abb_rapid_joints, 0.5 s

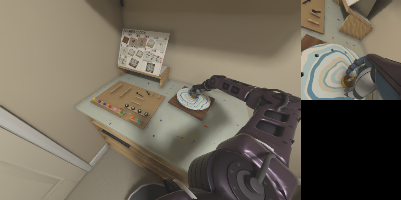R joints 99 95 -114 74 102 -39 -13, 391 -602 60, 0 1 -100, 97 -22 0, 16, tips 5 20 105, 21 58 105, 6 38 58, -9 35 52, -18 34 47. Torso joints 604. Base. Head -34 44. Camera 118 -50 530, 60 -40 -69, -56 -83 0
MoveAbsJ [98.9,95.2,-113.8,73.9,101.8,-39.2,-13.3], vmax, fine, tool0;
g_MoveTo 15.6;
Set_thumb [5.1,20.0,104.5];
Set_index [21.1,58.1,105.1];
Set_middle [5.6,38.2,57.8];
Set_ring [-8.6,35.0,52.2];
Set_little [-17.8,34.4,46.8];
Set_torso [604.4];
Set_base [0.0,0.0,0.0];
Set_head [-33.9,43.6];

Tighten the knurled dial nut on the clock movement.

g_MoveTo 0.0;
Set_thumb [10.9,36.6,103.6];
Set_index [19.6,40.2,102.1];
Set_middle [5.6,38.2,57.0];
Set_ring [-8.7,35.0,52.1];
Set_little [-17.4,34.4,47.0];
Set_base [-0.1,-0.1,0.0];
